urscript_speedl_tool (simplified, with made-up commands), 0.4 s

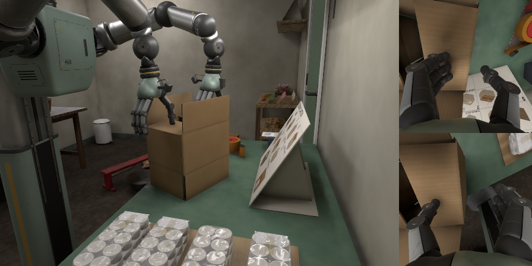R -139 186 809, 8 100 -1, -67 4 -74, 106, tips 0 -61 145, 23 63 147, 0 63 147, -23 63 146. L 38 186 979, -7 100 3, 67 3 75, 57, tips 0 40 145, 23 -38 146, 0 -35 146, -23 -33 145. Base. Camera 427, -1 26 97, 100 3 0

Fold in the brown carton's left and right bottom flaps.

right: speedl(in_tool([-0.007, 0.052, 0.117, -0.26, 0.01, 0.00]), a=5)
right: rq_move(22)
right: set_thumb([0.000, -0.005, -0.003])
right: set_index([0.000, 0.000, 0.000])
right: set_middle([0.000, 0.000, 0.000])
right: set_ring([0.000, 0.000, 0.000])
left: speedl(in_tool([-0.011, 0.052, 0.126, -0.06, 0.00, 0.01]), a=5)
left: rq_move(133)
left: set_thumb([0.000, 0.000, 0.000])
left: set_index([0.000, 0.004, -0.001])
left: set_middle([0.000, 0.000, 0.000])
left: set_ring([0.000, -0.010, 0.003])
set_base([0.000, 0.000, 0.000])
